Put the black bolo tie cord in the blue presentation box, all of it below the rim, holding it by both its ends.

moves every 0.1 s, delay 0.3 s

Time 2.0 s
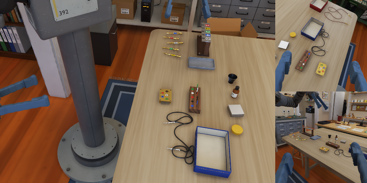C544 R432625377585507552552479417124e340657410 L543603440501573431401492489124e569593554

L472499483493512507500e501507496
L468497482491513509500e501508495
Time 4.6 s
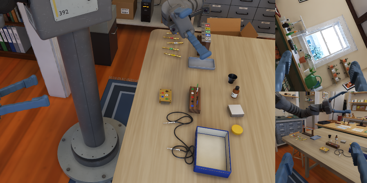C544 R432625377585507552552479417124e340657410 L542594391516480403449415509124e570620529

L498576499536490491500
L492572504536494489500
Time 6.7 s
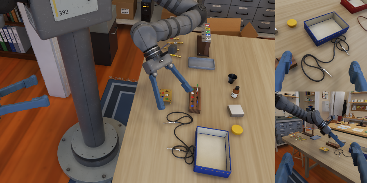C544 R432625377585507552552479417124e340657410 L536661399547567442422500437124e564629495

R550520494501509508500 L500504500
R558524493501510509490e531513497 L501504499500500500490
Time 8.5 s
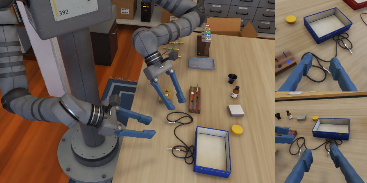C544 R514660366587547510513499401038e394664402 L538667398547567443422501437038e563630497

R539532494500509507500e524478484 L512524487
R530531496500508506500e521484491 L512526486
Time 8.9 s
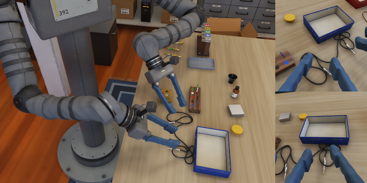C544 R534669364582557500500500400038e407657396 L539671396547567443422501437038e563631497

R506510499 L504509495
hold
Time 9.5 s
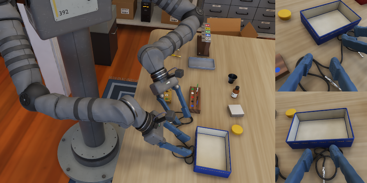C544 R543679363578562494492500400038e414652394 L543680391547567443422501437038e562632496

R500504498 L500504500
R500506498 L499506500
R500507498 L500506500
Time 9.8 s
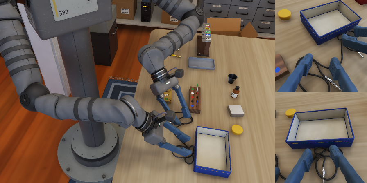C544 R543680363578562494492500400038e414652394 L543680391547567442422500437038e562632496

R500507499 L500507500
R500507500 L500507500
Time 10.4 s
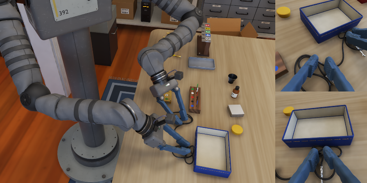C544 R543682362578562494492500400010e414652394 L543682391547567442422500437014e562634497

R500500500 L500500500
hold
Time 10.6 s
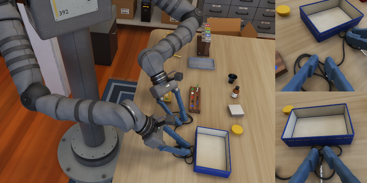C544 R543683362578562494492500400010e414652395 L543684391547567442422500437014e561634497

hold
hold
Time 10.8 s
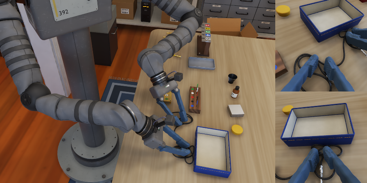C544 R543684362578562494492500400010e414652395 L543684391547566442422500437014e561634497

hold
hold
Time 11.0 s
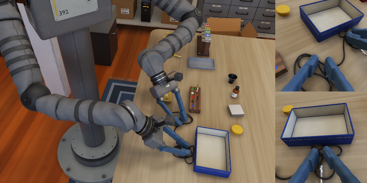C544 R543684362578562494492500400010e414652395 L543684391547567442422500437014e561634497

R499502500500500500490 L500502500500500500486
R499504500 L500504500
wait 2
R500503500 L500504500501500501500
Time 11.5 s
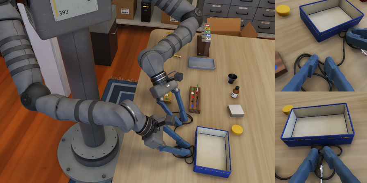C544 R543684362578562494492500400010e414652395 L543684391547567442422500437014e561634497

hold
hold
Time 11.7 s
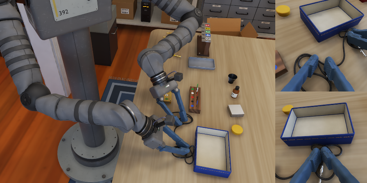C544 R543684362578562494492500400000e414652395 L543684391547567442422500437014e561634497

hold
hold
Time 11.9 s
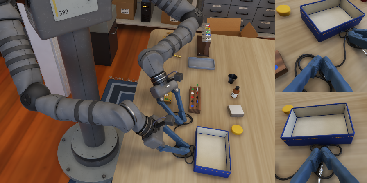C544 R543684362578562494492500400000e414652395 L544684391547567442422500437000e561634497

hold
hold
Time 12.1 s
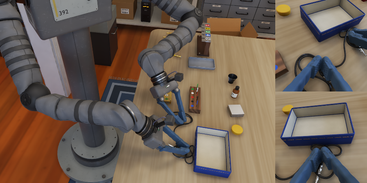C544 R543684362578562494492500400000e414652395 L544684391547567443422500437000e561634497

hold
hold
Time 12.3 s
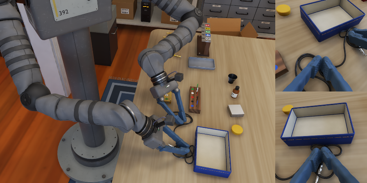C544 R543684362578562494492500400000e414652395 L544684391547567443422500437000e561634497

hold
hold
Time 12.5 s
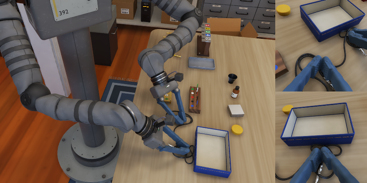C544 R543684362578562494492500400000e414652395 L544684391547567443422500437000e561634497

hold
hold
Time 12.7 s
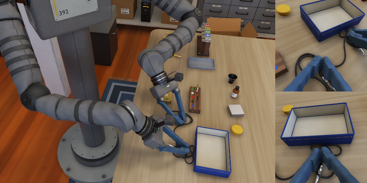C544 R543684362578562494492500400000e414652395 L544684391547567443422500437000e561634497

hold
hold
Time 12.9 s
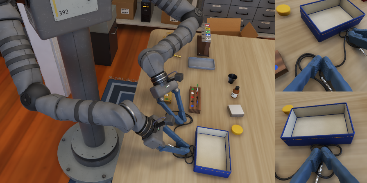C544 R543684362578562494492500400000e414652395 L544684391547567443422500437000e561634497

hold
hold
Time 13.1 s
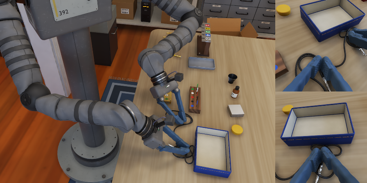C544 R543684362578562494492500400000e414652395 L544684391547567443422500437000e561634497

hold
hold
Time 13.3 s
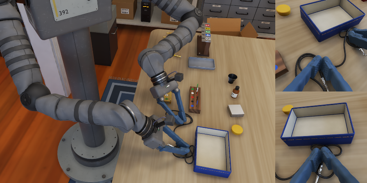C544 R543684362578562494492500400000e414652395 L544684391547567443422500437000e561634497

hold
hold
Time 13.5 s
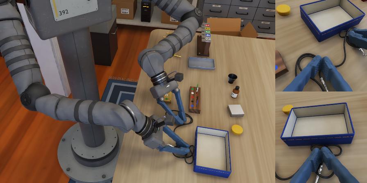C544 R543684362578562494492500400000e414652395 L544684391547567443422500437000e561634497

hold
hold
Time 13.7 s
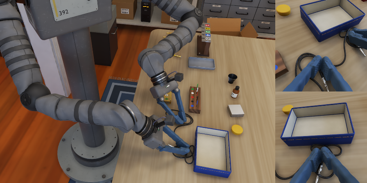C544 R543684362578562494492500400000e414652395 L544684391547567443422500437000e561634497

hold
hold
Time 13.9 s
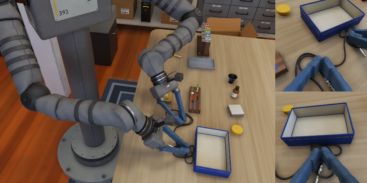C544 R543684362578562494492500400000e414652395 L544684391547567443422500437000e561634497

hold
hold
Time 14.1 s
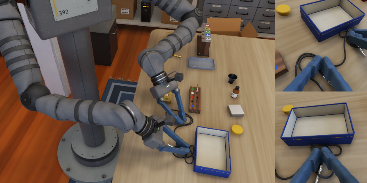C544 R543684362578562494492500400000e414652395 L544684391547567443422500437000e561634497

hold
hold
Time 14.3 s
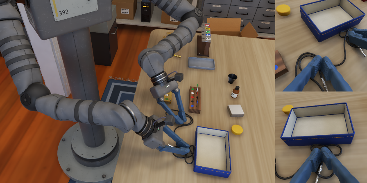C544 R543684362578562494492500400000e414652395 L544684391547567443422500437000e561634497

hold
hold
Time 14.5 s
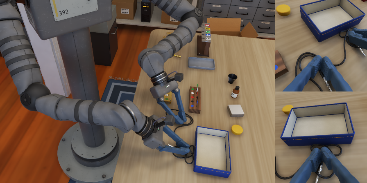C544 R543684362578562494492500400000e414652395 L544684391547567443422500437000e561634497

hold
hold
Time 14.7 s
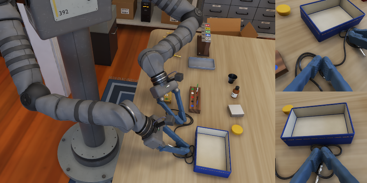C544 R543684362578562494492500400000e414652395 L544684391547567443422500437000e561634497

hold
hold
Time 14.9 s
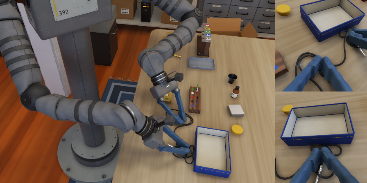C544 R543684362578562494492500400000e414652395 L544684391547567443422500437000e561634497

hold
R500499500 L499499499
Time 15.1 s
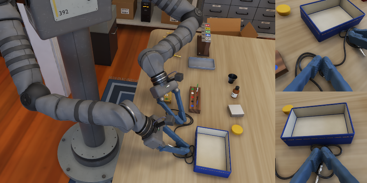C544 R543684362578562494492500400000e414652395 L544684391547567443422500437000e561634497

R500495500 L499495499
R500486500 L499486499499501500500
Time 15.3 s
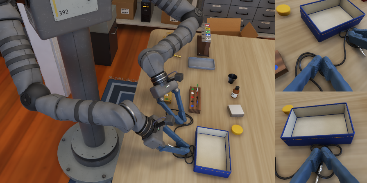C544 R543684362578562494492500400000e414652395 L544684391547567443422500437000e561634497

R500476500 L500476500
R501465500500501499500 L500466500499501499500
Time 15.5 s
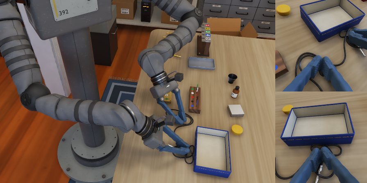C544 R543684362578562494492500400000e414652395 L544684391547567443422500437000e561634497

R500458500500501499500e497483481 L500458499499501499500
R500451501e497479478 L500451498499501499500
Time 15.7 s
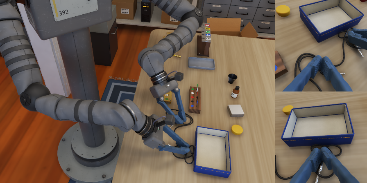C544 R543682362578563494492500400000e414652394 L543682391546567442422500438000e562633497

R499446501500501499500e498476477 L500446497499501499500
R499441503500501499500e498470474 L500441496499501499500
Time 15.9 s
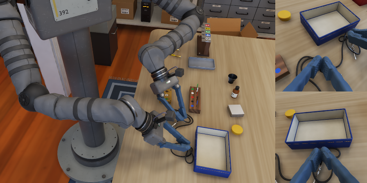C544 R543677362578562494492500400000e414651392 L543677391546567441422500438000e563632497

R499437504500501498500e499468474 L501437496499502499500
R498434504500501498500 L501435495499502499500
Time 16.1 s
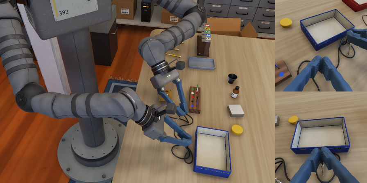C544 R543669362578562493491500400000e413647389 L543669391546566441421500439000e564629496

R498434505 L501434495498502499500
R498433505500501499500e503460477 L500433494
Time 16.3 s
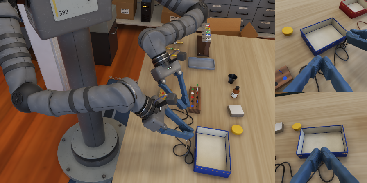C544 R543659363579561492490500400000e413643385 L543659390546565440421500439000e565625494

R499433505500501498500e504457478 L500433494498501499500
R499433505500501498500e506458482 L500432494498502499500
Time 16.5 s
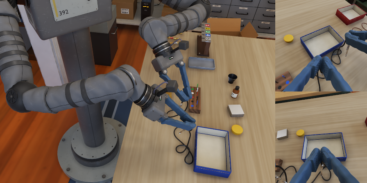C544 R543648363579560491489500401000e413637380 L543648390545565439420500440000e567621492

R498433505500501498500e508460486 L500433495499502498500
R498432505e510461489 L501433495499502498500
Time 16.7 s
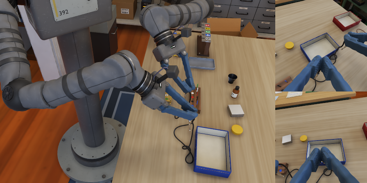C544 R542637364580560491489500401000e414631377 L544637389545564438419499441000e568615490

R498432505500501499500 L500433494498502499500
R498432505500501498500 L500433494498502499500
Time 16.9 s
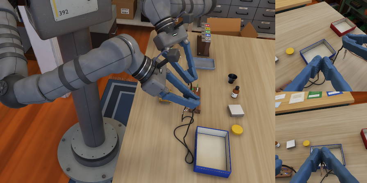C544 R542625365581558490488500401000e414623373 L543625388545563436419499442000e569610487

R499433505500502498500 L500432494
R499435504 L501434494498501499500
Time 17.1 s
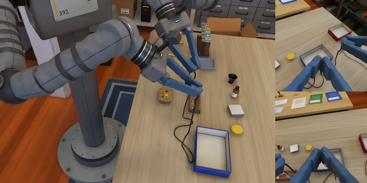C544 R542613366581558490487500401000e416617371 L544613387545562435418500443000e569603484

R501438503500501499500 L503438494498502499500
R504446501499501498500 L506446492498502499500
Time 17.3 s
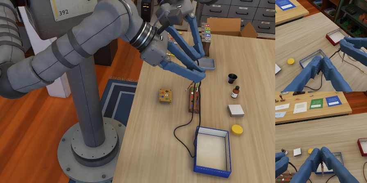C544 R541602367581557489487500401000e418609370 L544602386544561434417499444000e569596482

R508455498e515470505 L509456489498502499500
R514467494500502498500 L514467486
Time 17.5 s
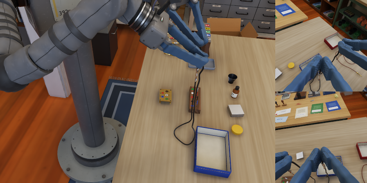C544 R541590367582556488485500401000e420602369 L544590385544560433417499444000e569588480

R519477491 L518477484498501498500
R522485489500502498500 L521484483498502498500e496507491
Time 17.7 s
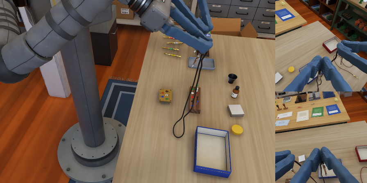C544 R542580368582556488485500401000e422594369 L544580384544559432416499445000e568583479

R523487488e515484509 L522487482
R524489487499501498500e513481509 L522489482498501499500
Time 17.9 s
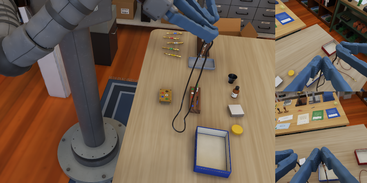C544 R543574367583555487484500401000e424590370 L546574381543559431416499446000e567580477

R524489487499501498500 L522489481498501499500
R524490487 L522489482498501499500
